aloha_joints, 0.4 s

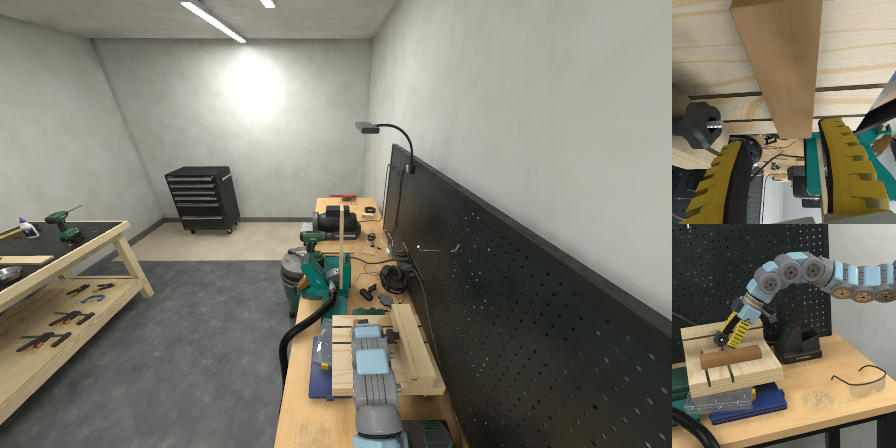R joints -48 10 25 21 42 -27 -7, 742 328 1091, 52 36 -78, -72 67 -18, 65. Torso joints 435. Base. Camera 288 61 1812, 66 59 -47, 67 -75 0
[-0.838, 0.183, 0.441, 0.375, 0.737, -0.466, -0.131, 0.70, 0.435, 0.000, 0.000, 0.000]

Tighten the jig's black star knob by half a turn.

[-1.041, 0.189, 0.513, 0.349, 0.560, -0.493, -0.481, 0.70, 0.435, 0.000, 0.000, 0.000]
